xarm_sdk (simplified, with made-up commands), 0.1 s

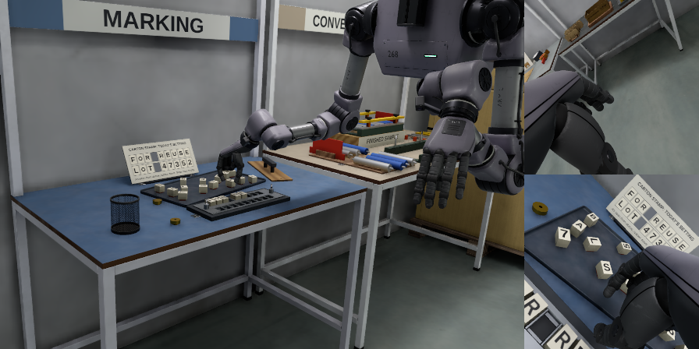R 336 -477 72, -1 0 -100, 43 -90 0, 20, tips 15 22 124, 23 71 126, 5 44 72, -11 40 65, -27 38 58. L 380 331 260, 1 0 -100, -91 -42 -1, 96, tips 15 12 123, 26 -105 124, 5 -106 125, -16 -106 122, -40 -102 103. Base. Camera 1109 854 501, -54 -80 -26, -83 55 5
right.set_servo_cartesian([336.3, -476.9, 72.1, 180.0, 0.4, 25.4])
right.set_gripper_position(179)
right.move_thumb(14.9, 22.2, 124.0)
right.move_index(22.6, 70.9, 125.6)
right.move_middle(5.0, 43.9, 72.4)
right.move_ring(-11.3, 40.1, 64.8)
right.move_little(-27.0, 37.5, 58.4)
left.set_servo_cartesian([380.1, 330.9, 260.5, -179.7, -0.1, -65.0])
left.set_gripper_position(850)
left.move_thumb(15.0, 12.0, 123.1)
left.move_index(25.9, -105.4, 124.4)
left.move_middle(5.0, -106.2, 125.3)
left.move_ring(-16.1, -106.3, 121.7)
left.move_little(-39.7, -102.0, 103.2)
base.move(0.0, 0.0, 0.0)

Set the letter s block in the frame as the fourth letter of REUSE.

right.set_servo_cartesian([366.9, -525.0, 74.1, 180.0, 0.4, 47.4])
right.set_gripper_position(178)
right.move_thumb(15.1, 22.6, 124.1)
right.move_index(22.5, 70.7, 125.6)
right.move_middle(5.0, 43.3, 74.1)
right.move_ring(-11.5, 40.1, 65.3)
right.move_little(-27.2, 37.2, 59.7)
left.set_servo_cartesian([379.9, 330.5, 260.3, -179.7, 0.0, -65.0])
left.move_thumb(15.0, 11.9, 123.1)
base.move(0.1, -0.1, 0.0)
